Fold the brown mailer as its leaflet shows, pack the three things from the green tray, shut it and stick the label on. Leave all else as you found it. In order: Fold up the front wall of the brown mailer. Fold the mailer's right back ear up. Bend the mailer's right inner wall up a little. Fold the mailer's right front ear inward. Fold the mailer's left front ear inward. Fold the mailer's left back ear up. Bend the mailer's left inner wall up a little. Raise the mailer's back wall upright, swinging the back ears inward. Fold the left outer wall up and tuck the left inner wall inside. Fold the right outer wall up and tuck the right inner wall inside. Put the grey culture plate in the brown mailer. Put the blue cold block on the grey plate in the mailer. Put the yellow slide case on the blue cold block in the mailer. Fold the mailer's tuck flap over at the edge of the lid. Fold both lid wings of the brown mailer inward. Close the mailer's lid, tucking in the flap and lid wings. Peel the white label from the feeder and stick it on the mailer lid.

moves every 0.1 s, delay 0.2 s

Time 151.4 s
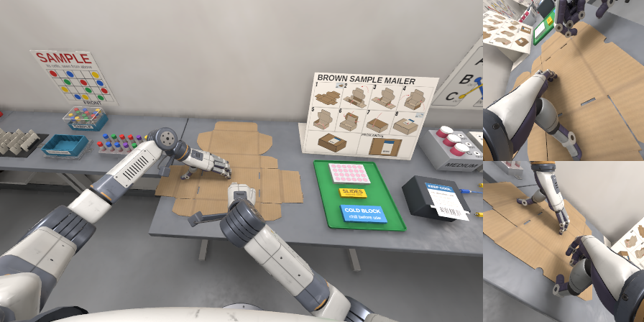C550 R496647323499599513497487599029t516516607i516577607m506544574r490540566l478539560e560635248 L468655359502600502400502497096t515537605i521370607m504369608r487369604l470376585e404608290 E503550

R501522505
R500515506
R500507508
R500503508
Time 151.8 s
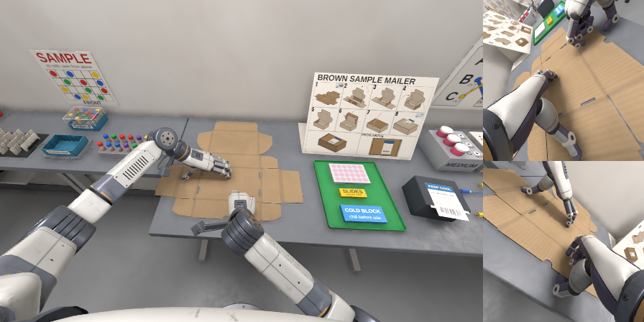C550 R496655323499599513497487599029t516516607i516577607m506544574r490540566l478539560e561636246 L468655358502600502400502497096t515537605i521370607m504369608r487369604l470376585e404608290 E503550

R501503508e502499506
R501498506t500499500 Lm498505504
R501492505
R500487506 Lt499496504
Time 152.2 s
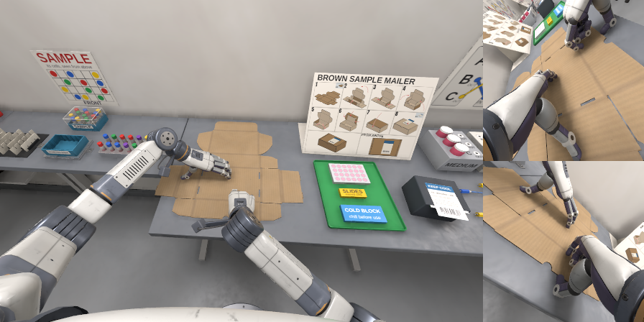C550 R496655325499599512497488599030t516516607i516577607m506544574r490540566l478539560e562635248 L468655359502600502400502497096t514537605i521370607m503369608r487369604l470376585e404608290 E503550

R500484507t499501499
R500484509
R500485510
R500485511t500502498
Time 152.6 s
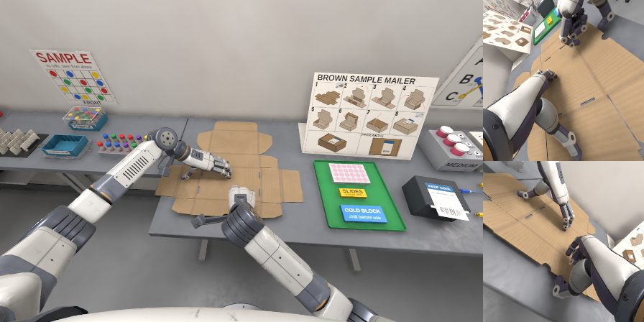C550 R496649326499599513497487599031t516514608i516577607m506544574r490540566l478539560e560635250 L468655359502600502400502497096t515537606i521370607m503369608r487369604l470376585e404608290 E503550

R500486513t500503498 Lm500505504
R499487515
R499489515t501503498 Lt499496503m501506504
R500493511 Lm502506504
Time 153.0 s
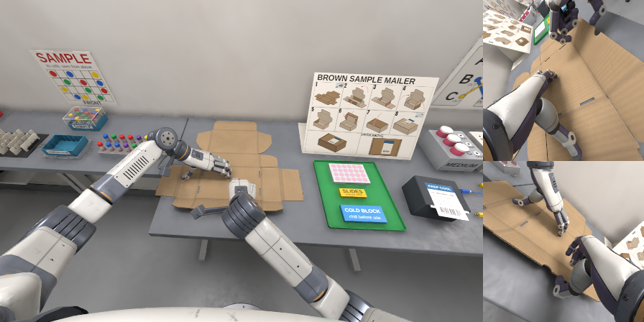C550 R496644330499599513497487599030t515515607i516577607m506544574r490540566l478539560e558634254 L468655359502600502400502497096t515537606i521370607m502369608r487369604l470376585e404608290 E503550

Lm503506504
hold
hold
R500496498500499500500 Lm503506505
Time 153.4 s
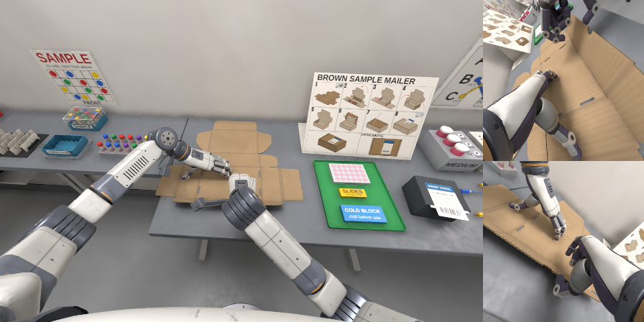C550 R496642332499599512497488599029t516516607i516577607m506544574r490540566l478539560e557634256 L468655359502600502400502496096t515537605i521370607m502369608r487369604l470376585e404608290 E503550

R500495490
R500507482 Lm503506505
R500525478499499499500t500499500e513505479
R500535485t500498501e515504481 Lm503507504
R500535496e511502488
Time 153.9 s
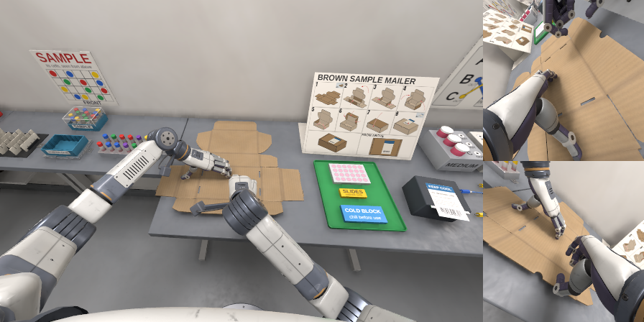C550 R497643327499599513496487599027t516518606i516577607m506544574r490540566l478539560e560635251 L469655359502600502400502496096t515537606i521370607m503369608r487369604l470376585e405608290 E503550

R500524509 Lm504507504
R500510517
R500493518504500501500
R500484513508500501500
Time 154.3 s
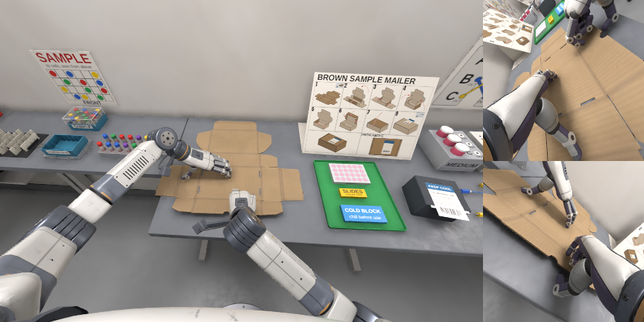C550 R497654325500599512495488599029t516516607i516577607m506544574r490540566l478539560e562635249 L468655359502600502400502496096t515537605i521370607m503369608r487369604l470376585e404608290 E503550

R500478512511500501500 Lt499496504
R500477515512500500500
R501479520511500500500t499500499
R501481524511500501500t499501499
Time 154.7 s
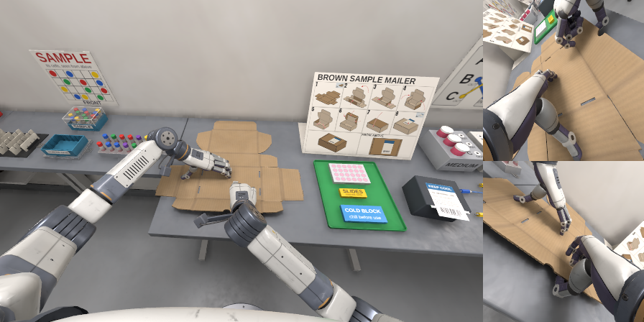C550 R497648331498597523495477597030t516516607i516577607m506544574r490540566l478539560e563635251 L468655359502600502400502496096t515537606i521370607m504369608r487369604l470376585e404608290 E503550

R501485529514500501500e507496511
R501490531516500501500e508496510
R502497532512500501500t499502499e505496512
R502503531e500497513 Lm504508505
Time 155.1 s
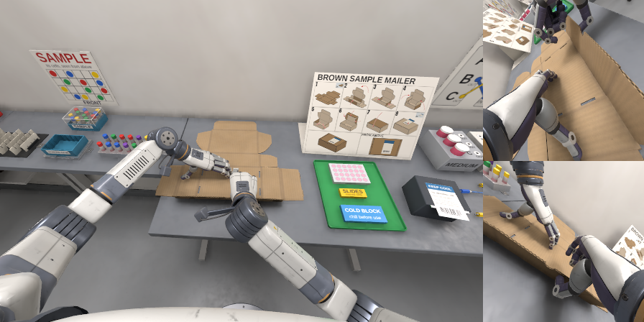C550 R497641340498592540495460592031t516515607i516577607m506544574r490540566l478539560e565634255 L468655359502600502400502496096t515537606i521370607m504369608r487369604l470376585e405608290 E503550

R502508527e498496514
R501510522t499502498
R500510515t499502499
R501506510499500499500
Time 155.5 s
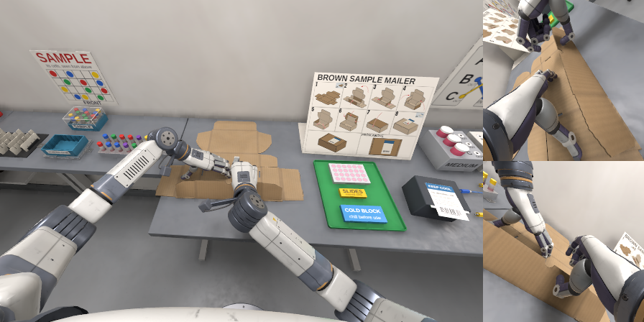C550 R497641351497588547495453588030t516516607i516577607m506544574r490540566l478539560e565632259 L468655359502600502400502496096t515537606i521370607m504369608r487369604l470376585e405608290 E503550

R503493504495495498500
R507481501491489497500t500501499 Lt499496503
R510475499487484497500
R514477501486483496500
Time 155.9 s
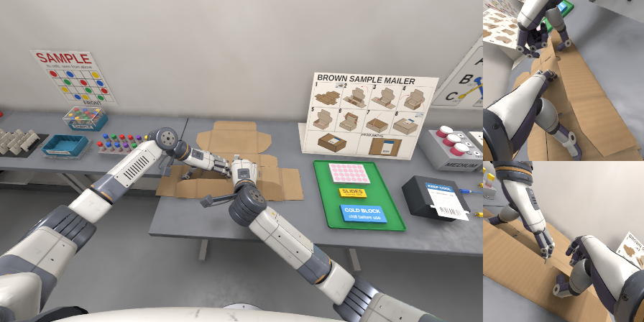C550 R498640353497590543491457590028t515517606i516577607m506544574r490540566l478539560e567631263 L469655359502600502400502496096t515537606i521370607m504369608r487369604l470376585e405608290 E503550

R520485509486483496500t500499500
R526492519486484496500
R530499526486484496500 Lm504509505
R530503529487483497500t500499500 Lt498495504
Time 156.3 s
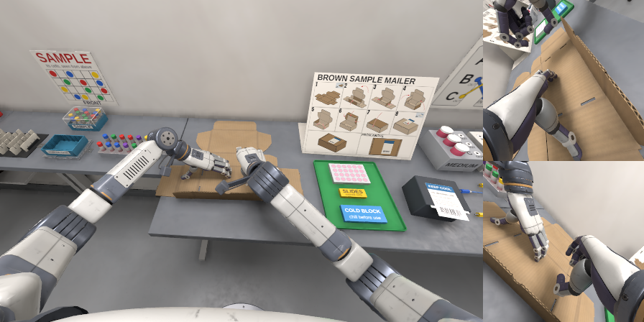C550 R504632353494596526469474591028t515518606i516577607m506544574r490540566l478539560e578623274 L468655359502600502400502495096t515537606i521370607m504369608r487369604l470376585e405608290 E503550

R529507529492481498500
R527510528497480500500
R526513527499479500500
R526515528499479500500
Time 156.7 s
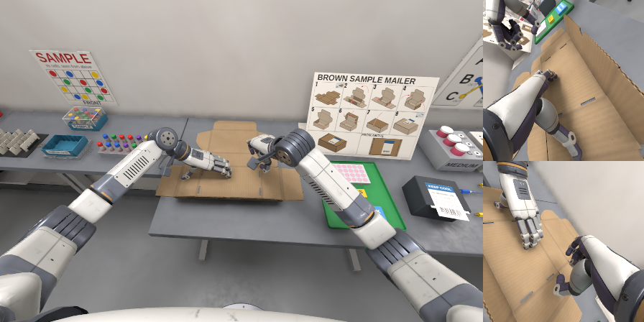C550 R516634363494599511447488584029t515517607i516577607m506544574r490540566l478539560e588614282 L469655359502600502400502495096t515537605i521370607m504369608r487369604l470376585e404608290 E503550

R525516529500479500500 Lm503509506
R524517528500479501500
R521518525500479501500
R516520521500479500500
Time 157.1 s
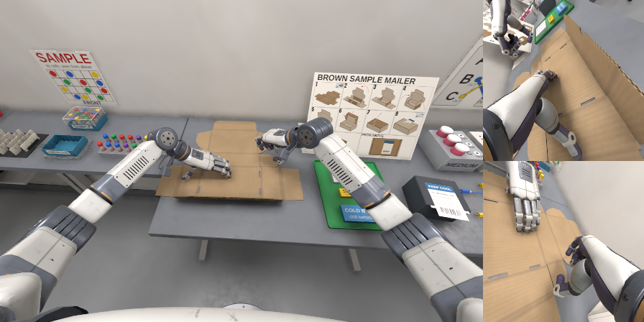C550 R526639374491599508425488565029t515517607i516577607m506544574r490540566l478539560e591607288 L468655359502600502400502495096t515537606i521370607m504369608r487369604l470376585e404608290 E503550

R507524513501479500500
R500526507501480500500
R497520502500486500500
hold
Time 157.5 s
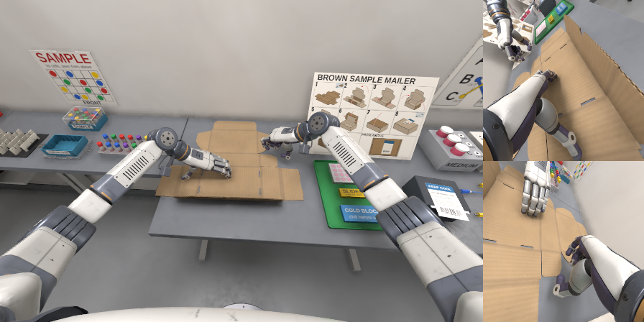C550 R532647380489599505410487542029t515517607i516577607m506544574r490540566l478539560e585603295 L468655359502600502400502495096t515537606i521370607m504369608r487369604l470376585e404608290 E503550

hold
hold
hold
R498511503
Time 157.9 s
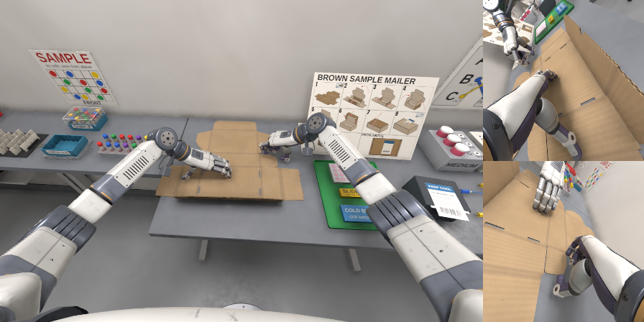C550 R531650380488599504407487534029t515517607i516577607m506544574r490540566l478539560e583602296 L468655359502600502400502496096t515537606i521370607m504369608r487369604l470376585e404608290 E503550

R496520503 Lt498495504m503510505
R493518503
R493509502
R494503501
R494502501t501500500
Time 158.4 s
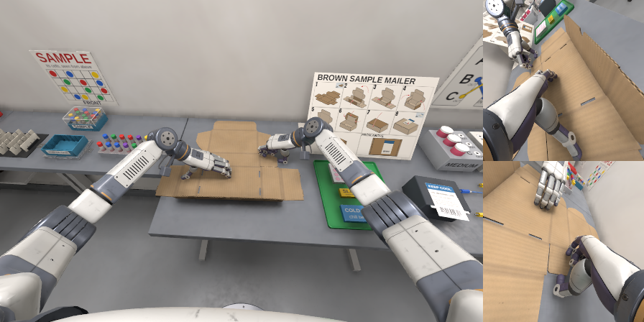C550 R529655381488599504407488534029t515517607i516577607m506544574r490540566l478539560e581603297 L468655359502600502400502496096t515537605i521370607m504369608r487369604l470376585e404608290 E503550

R494498502
R494492501 Lm504509505
R493487501
R492484501t502502499
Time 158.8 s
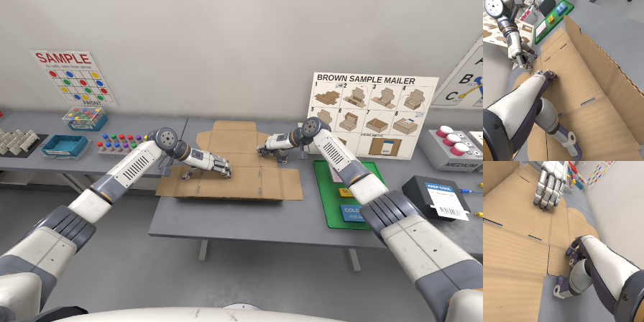C550 R529654381489599504407488534031t515515608i516577607m506544574r490540566l478539560e580603297 L468655359502600502400502496096t515537605i521370607m504370608r487369604l470376585e404608290 E503550

R489485501
R488486501t503503498
R486487501
R484489502t504504498
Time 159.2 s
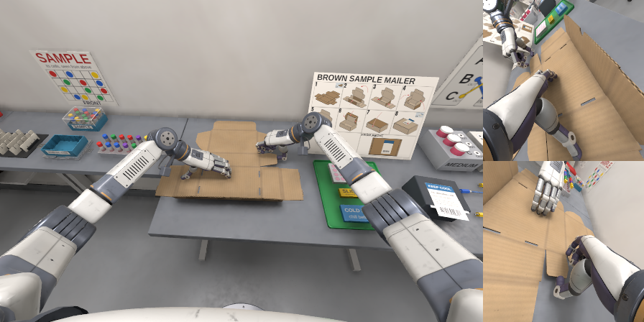C550 R527649381489599504407488534032t514514608i516577607m506544574r490540566l478539560e581602298 L468655359502600502400502495096t515537605i521370607m504370608r487369604l470376585e404608290 E503550

R482491501
R482495501
R486500500
hold
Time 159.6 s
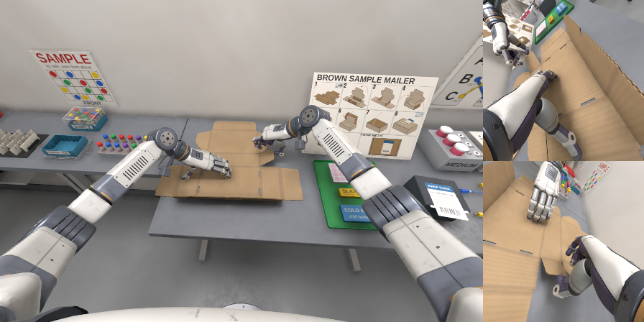C550 R523642382489599505407488534029t516516607i516577607m506544574r490540566l478539560e580600299 L468655359502600502400502495096t515537605i521370607m504370608r487369604l470376585e404608290 E503550

hold
R495508501
Rt501499500
hold
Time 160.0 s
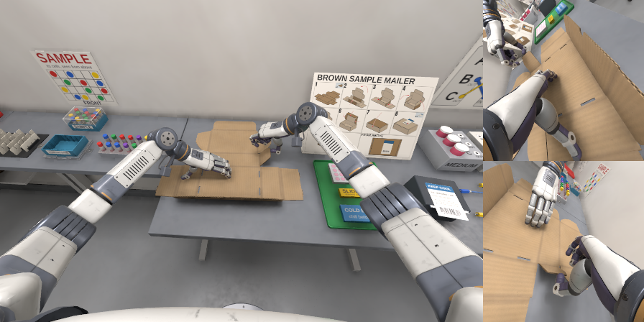C550 R522641382489599505407488534027t517518606i516577607m506544574r490540566l478539560e580600300 L468655359502600502400502495096t515537605i521370607m504370608r487369604l470376585e404608290 E503550

hold
R504504500t501498500
R513502499
R521512500t501498500
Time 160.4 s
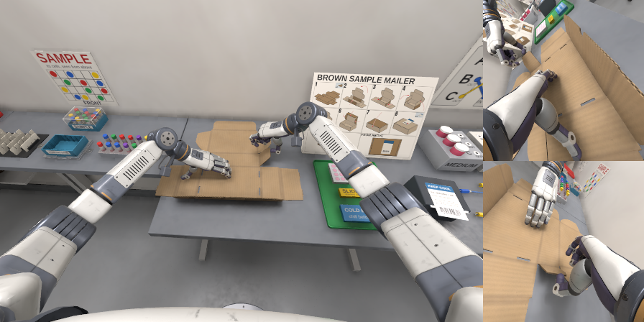C550 R521641382489599504407488534028t517517606i516577607m506544574r490540566l478539560e580600300 L468655359502600502400502495096t515537605i521370607m504370608r487369604l470376585e404608290 E503550

R524524501t499499500 L498512497m504509506
R517535501
R505534501
R491523502t499500500
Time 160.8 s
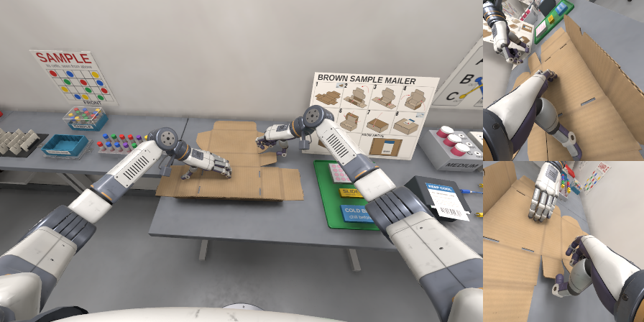C550 R529647381488599504407488534029t517516607i516577607m506544574r490540566l478539560e583602297 L468655359502600502400502495096t515537605i521370607m504369608r487369604l470376585e404608290 E503550

R485509502500500500500e493500503
R485494502501500503500
R490485501503500507500 Lm504510505
R490479501504500510500
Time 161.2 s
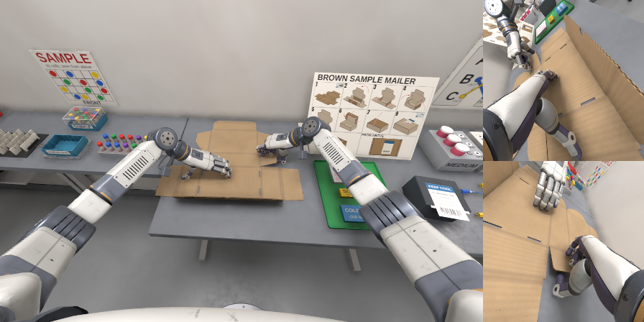C550 R526654381488599504407487534029t516516607i516577607m506544574r490540566l478539560e580603297 L468655359502600502400502495096t515537605i521370607m504369608r487369604l470376585e404608290 E503550

R487477501504500512500
R481479502503500511500
R477483502503500510500 Lt499494504
R471489502502497506500
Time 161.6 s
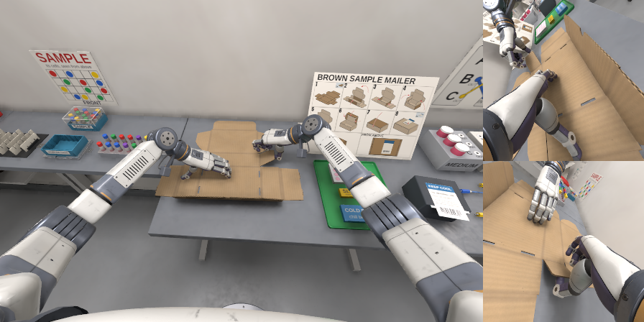C550 R521645381474596510410473533030t516516607i516577607m506544574r490540566l478539560e581605295 L468655359502600502400502495096t515537605i521370607m504370608r487369604l470376585e404608290 E503550

R468495502501495503500
R466502502500495500500
R467509502
R470515502 Lt499495504
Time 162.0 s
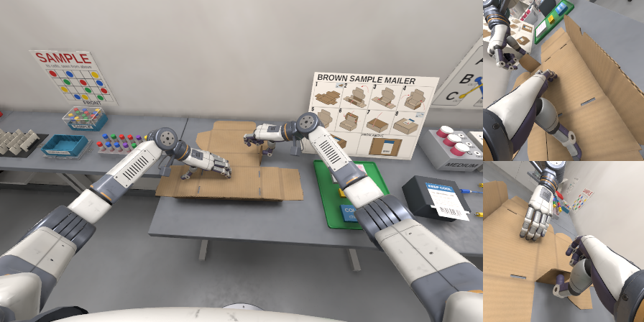C550 R510641381467594511411465528030t516516607i516577607m506544574r490540566l478539560e574605297 L468655359502600502400502495096t515537605i521370607m504369608r487369604l470376585e404608290 E503550

R476519502
R483520502
R490518502
R494514502 Lm503510506
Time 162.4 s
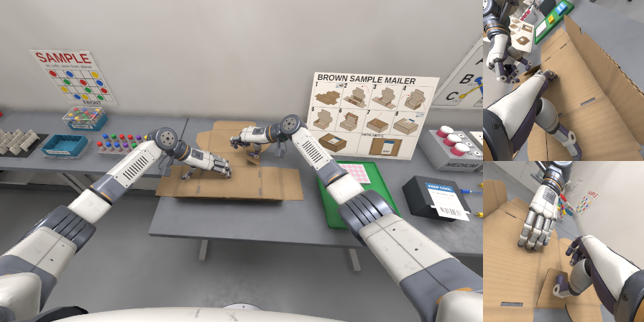C550 R499646381467594510410466527030t516516607i516577607m506544574r490540566l478539560e566606298 L468655359502600502400502495096t515537605i521370607m504369608r487369604l470376585e404608290 E503550

R498506501 Lt499496504
R504483500499501499500
R514462499499501497500
R528454497499501495500e535490501
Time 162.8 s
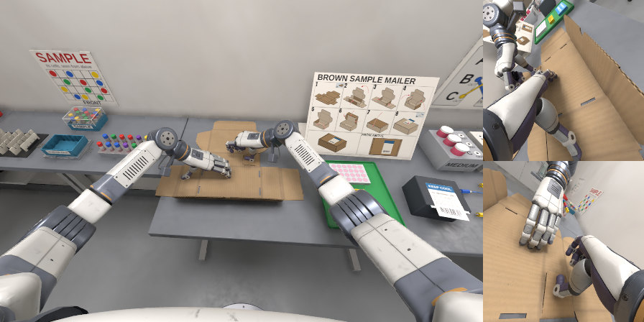C550 R497650381467594510410466527029t516516607i516577607m506544574r490540566l478539560e566606298 L468655359502600502400502495096t515537605i521370607m504369608r487369604l470376585e404608290 E503550

R539462493498501495500e540490498
R547476488498501496500e542495491
R549488483498501496500e541499484
R550501477498501496500e541504477
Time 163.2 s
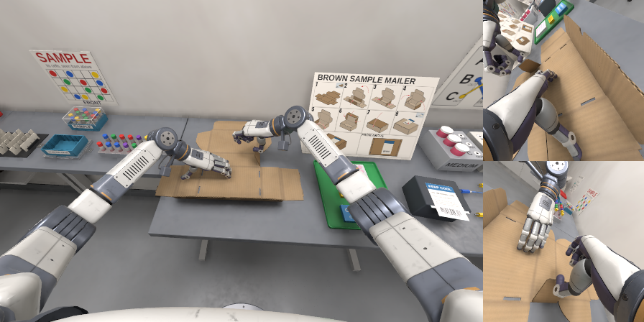C550 R509633379473596509409472529029t516516607i516577607m506544574r490540566l478539560e580603297 L468655359502600502400502496096t515537606i521370607m504369608r487369604l470376585e404608290 E503550

R549510473497501496500
R548516470497501496500
R547517471498501495500
R543521474498501495500
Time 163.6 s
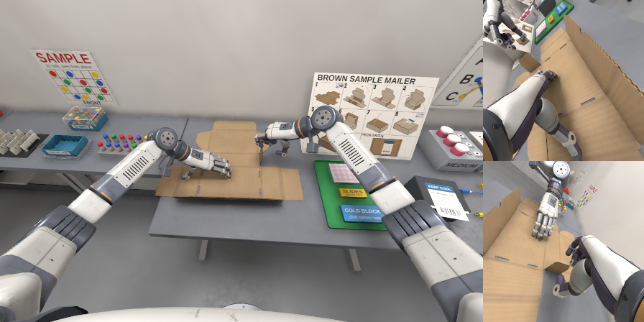C550 R529634369479597507408478532029t516516607i516577607m506544574r490540566l478539560e596605286 L468655359502600502400502496096t515537606i521370607m504369608r487369604l470376585e404608290 E503550

R536526478498500495500 Lt498495504
R527533484498500496500 Lm504510505
R520536490498501496500
R511526496
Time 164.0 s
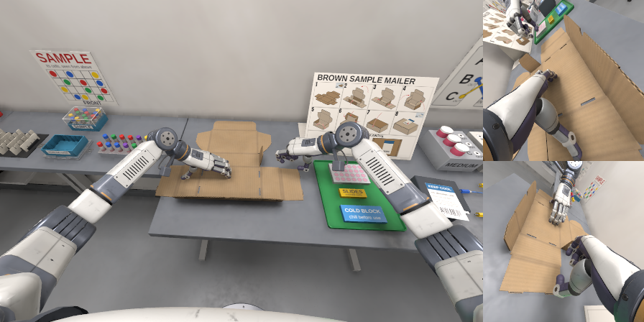C550 R545642358485599506407484533029t516516607i516577607m506544574r490540566l478539560e606607276 L468655359502600502400502496096t515537606i521370607m504369608r487369604l470376585e404608290 E503550

R504512500
hold
hold
hold
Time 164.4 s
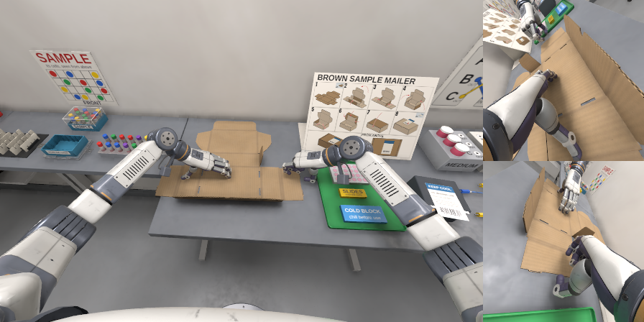C550 R550651356488599504407487534029t516516607i516577607m506544574r490540566l478539560e607608273 L468655359502600502400502496096t515537605i521370607m504370608r487369604l470376585e404608290 E503550

hold
R499501501
R499500501
hold
R499501501
Lm504510506
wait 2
R496511501
R493519502
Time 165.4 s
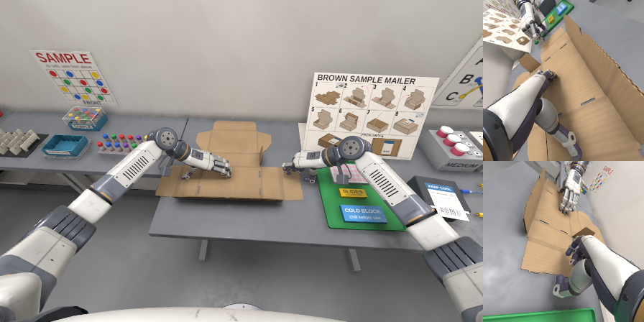C550 R549650356488599504407487534029t516516607i516577607m506544574r490540566l478539560e607608273 L468655359502600502400502496096t515537605i521370607m504369608r487369604l470376585e404608290 E503550

R491518502
R493507502
R492505501
R492504501
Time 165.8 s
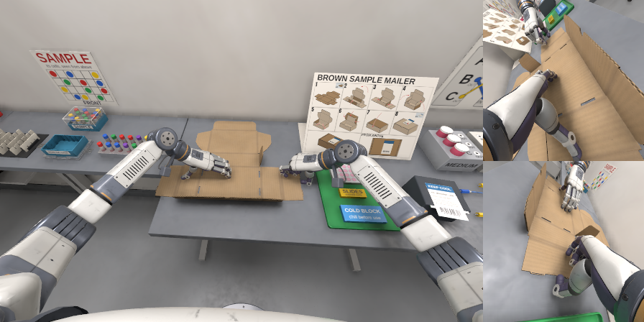C550 R547655357488599505407488534030t516515607i516577607m506544574r490540566l478539560e604609274 L468655359502600502400502495096t515537606i521370607m504370608r487369604l470376585e404608290 E503550

R492499501
R492494501
R493489502 Lt499495504
R496485502500500500500
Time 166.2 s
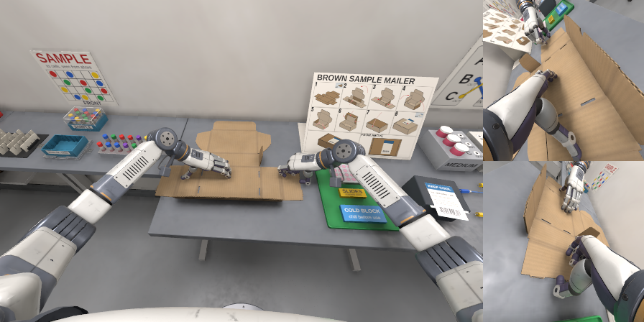C550 R545653356488599504407488534030t516516607i516577607m506544574r490540566l478539560e604609274 L468655359502600502400502495096t515537605i521370607m504369608r487369604l470376585e404608290 E503550

R494484502
R492485502
R490487502
R489488502
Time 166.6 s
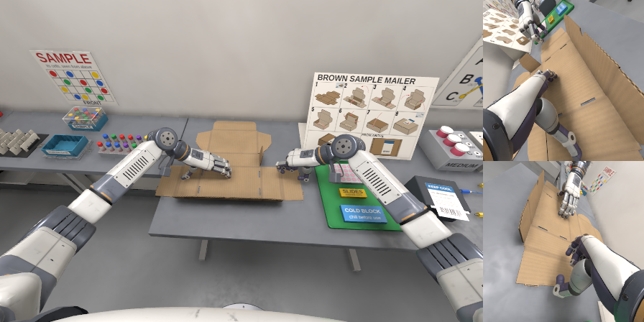C550 R543647356488599504407488534030t516516607i516577607m506544574r490540566l478539560e604608276 L468655359502600502400502495096t515537605i521370607m504370608r487369604l470376585e404608290 E503550

R487490502
R487492502
R492496502 Lm504510505
hold
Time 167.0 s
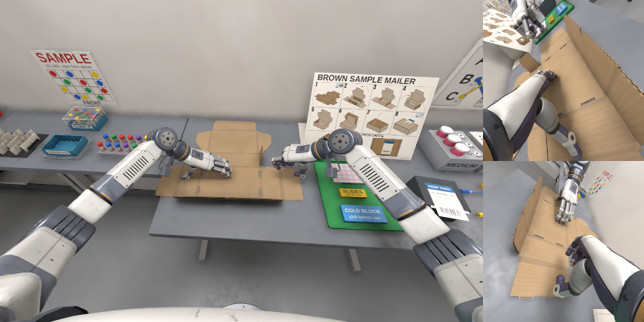C550 R538643356488599504407488534030t516516607i516577607m506544574r490540566l478539560e603607278 L468655359502600502400502495096t515537605i521370607m504369608r487369604l470376585e404608290 E503550

hold
R499501501
hold
R505498501
R514493501
R524499502
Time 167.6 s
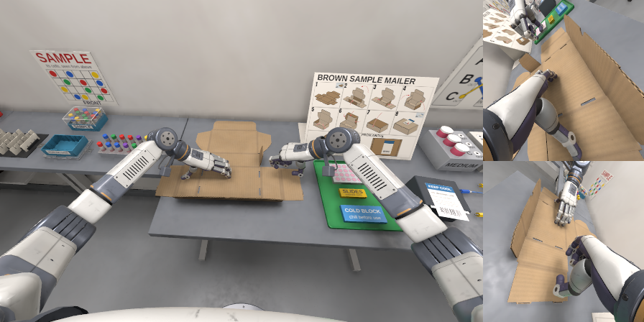C550 R537642356488599504407487534029t516516607i516577607m506544574r490540566l478539560e603607278 L468655359502600502400502495096t515537605i521370607m504370608r487369604l470376585e404608290 E503550

R529518501
R525532500
R513531501
R501524502
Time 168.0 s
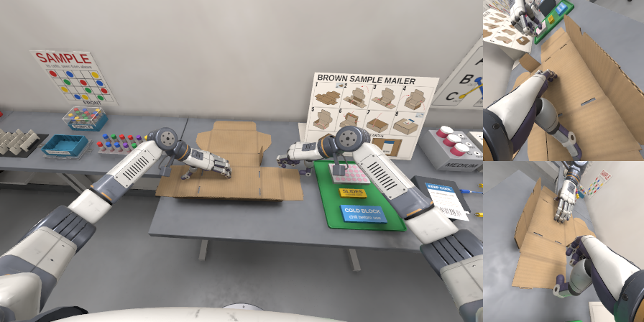C550 R547645356488599504407488534029t516516607i516577607m506544574r490540566l478539560e607607274 L468655359502600502400502495096t515537605i521370607m504370608r487369604l470376585e404608290 E503550

R497522502
R496518501 Lm503510506
R495510502
R493504502 Lt499495505
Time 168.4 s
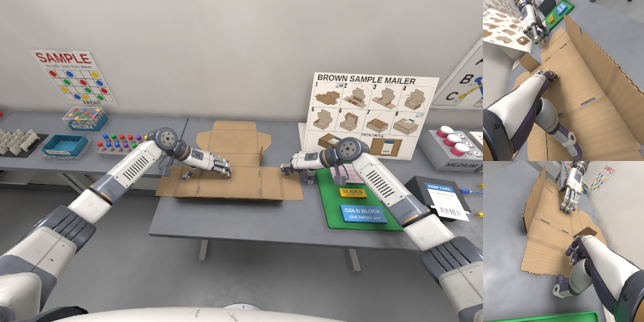C550 R548654356488599504407487534029t516516607i516577607m506544574r490540566l478539560e605609273 L468655359502600502400502495096t515537605i521370607m504370608r487369604l470376585e404608290 E503550

R493503501
R493500501
R493495501
R493489501
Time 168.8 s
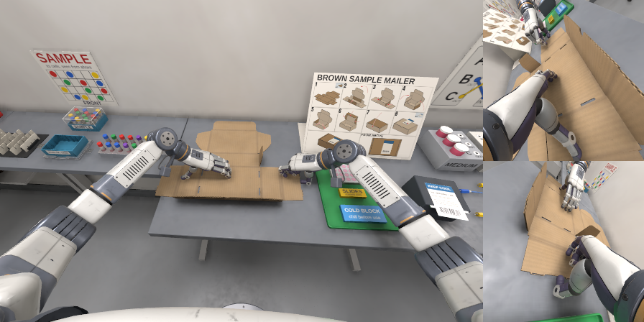C550 R547655357489599505407488534031t515515607i516577607m506544574r490540566l478539560e604610274 L468655359502600502400502496096t515537606i521370607m504370608r487369604l470376585e404608290 E503550

R492484502t502503498 Lt499495504
R489483502t502504498
R487484502t502505498
R485486501
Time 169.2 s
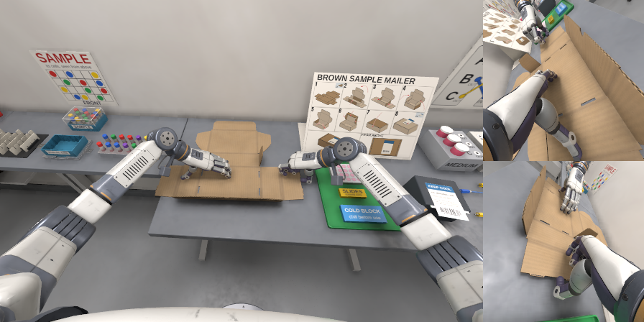C550 R546651357489599504407488534032t515513608i516577607m506544574r490540566l478539560e604608275 L468655359502600502400502496096t515537606i521370607m504370608r487369604l470376585e404608290 E503550

R483487501t502506497e499496506 Lt499494504
R481489502
R480492502 Lm504508505
R482497502t501504498
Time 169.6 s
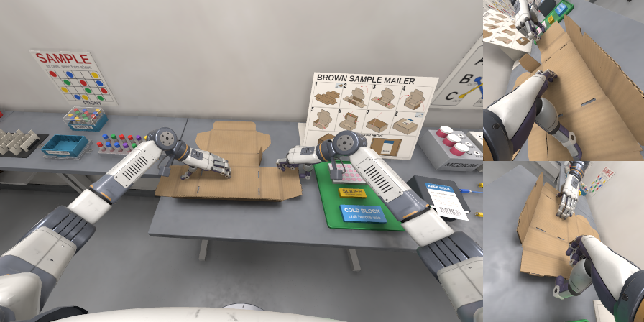C550 R542644357489599505407488534030t516515607i516577607m506544574r490540566l478539560e605606277 L468655359502600502400502496096t515537605i521370607m504371609r487369604l470376585e404608290 E503550

R487502501
Rt500501499
Rt499500500 Lt500495504m504507504
Rt499498500
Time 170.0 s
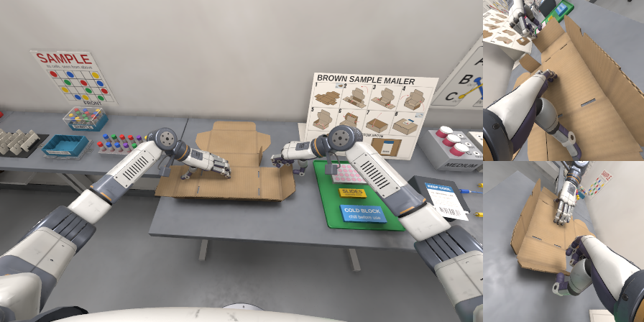C550 R538641357489599505407488534026t517520605i516577607m506544574r490540566l478539560e604606279 L468655359502600502400502496096t514536605i521370607m504371608r487369604l470376585e404608290 E503550

Lt501495504
Rt499498500
Rt499498500
Rt499497500 Lm504506504
